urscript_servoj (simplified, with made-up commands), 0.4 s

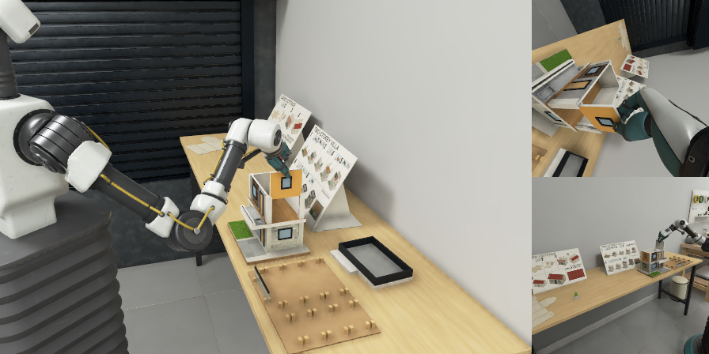R joints 32 30 103 43 -82 -56, 589 -358 278, 50 -30 -81, 57 82 5, 0, tips 15 39 124, 23 54 126, 6 54 125, -10 43 56, -22 42 51. Torso joints 444. Base. Camera -457 -1064 788, 74 55 -38, 60 -80 0
servoj([0.5586, 0.5269, 1.7970, 0.7550, -1.4242, -0.9700])
rq_move(255)
set_thumb([0.015, 0.039, 0.124])
set_index([0.023, 0.054, 0.126])
set_middle([0.006, 0.054, 0.125])
set_ring([-0.010, 0.043, 0.056])
set_little([-0.022, 0.042, 0.051])
set_torso([0.444])
set_base([0.000, 0.000, 0.0000])

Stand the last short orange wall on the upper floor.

servoj([0.4615, 0.4998, 1.7507, 0.7314, -1.2996, -1.0295])
set_thumb([0.017, 0.053, 0.119])
set_index([0.022, 0.046, 0.123])
set_middle([0.006, 0.047, 0.121])
set_ring([-0.011, 0.042, 0.057])
set_little([-0.021, 0.041, 0.051])
set_base([0.000, 0.000, 0.0002])
